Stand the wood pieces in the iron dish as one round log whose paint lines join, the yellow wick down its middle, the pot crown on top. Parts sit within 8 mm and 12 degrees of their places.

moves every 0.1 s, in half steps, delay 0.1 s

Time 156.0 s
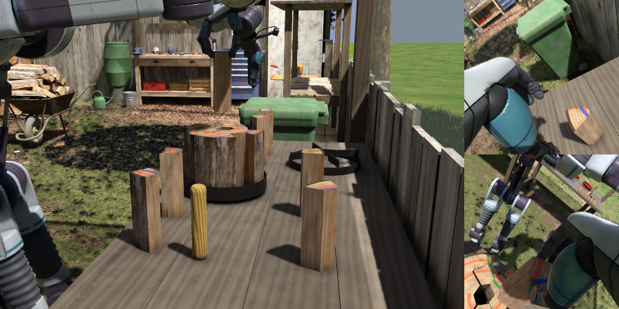C515 R490519620500600502400500501042t521526653i530586654m506591654e474482520 L519550707501600500496500400086t521495654i530389655m506389654e412472719

R510538560e486476565
R509570529e498516529
R507596508e506544504
R504616499e508558493
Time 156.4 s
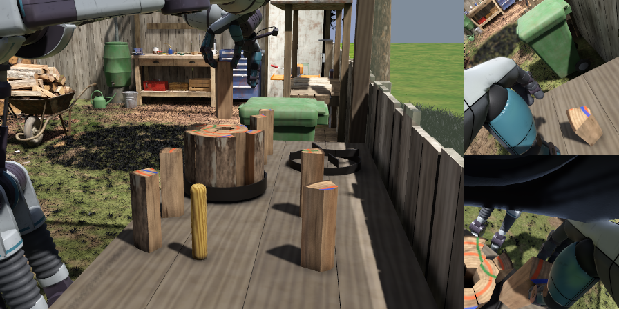C515 R491530631501600501400501498042t521526653i530586654m506591654e471479536 L519551707501600500496500400086t521495654i530389655m506389654e412473719

R501620497e505560492
R500610500e502556495
R500588500e500546500
R498560501e500532500
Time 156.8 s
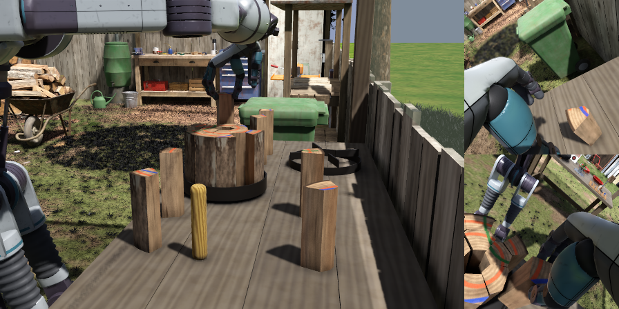C515 R491555631501600501400501498042t521526653i530586654m506591654e472492536 L519550707501600500496500400086t521495654i530389655m506389654e412473720

R499536498e500518500
R499516498
hold
hold
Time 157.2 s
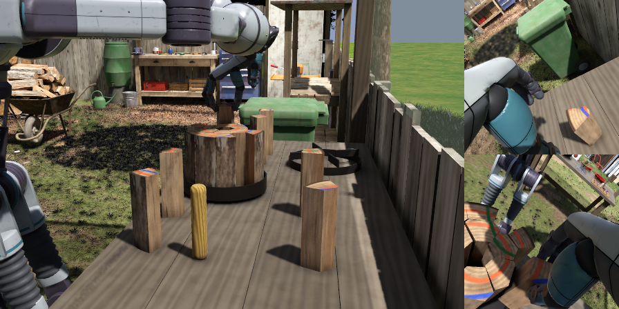C515 R491562631501600501400501498042t521526653i530586654m506591654e472497536 L519550707501600500496500400086t521495654i530389655m506389654e412473720

hold
R500502500497502499500
R501506497
R500508494496502500500
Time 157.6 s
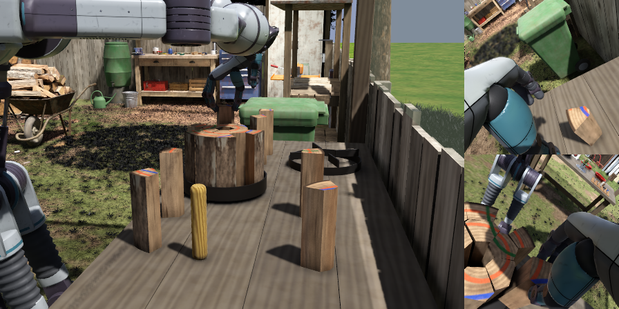C515 R491563631502600501400502499042t521526653i530586654m506591654e472497536 L519550707501600500496500400086t521495654i530389655m506389654e412473720

R501508491496502500500
R501508491
R500508494
R499510496
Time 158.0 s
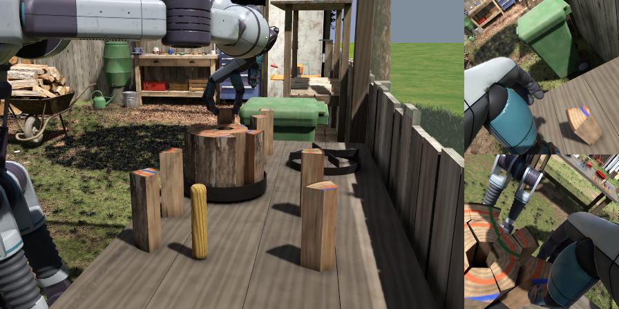C515 R492565629502600498400502500042t521526653i530586654m506591654e472498536 L519550707501600500496500400086t521495654i530389655m506389654e412473720

R499512498
R501516497503500501500
R502518495504500500500
R504522494504500500500
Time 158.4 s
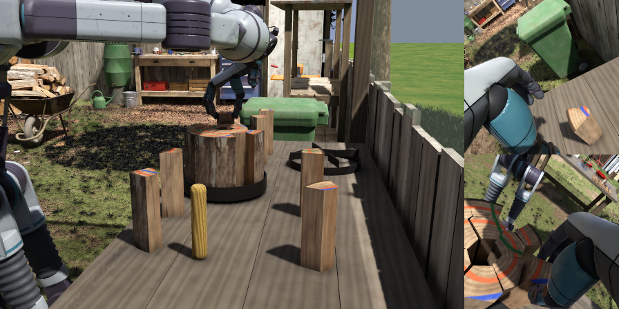C515 R492568629502600500400502500042t521526653i530586654m506591654e472500535 L519550707501600500496500400086t521495654i530389655m506389654e412473720

R502526495
R501526497503500501500
R500520500
R500512500e498520501
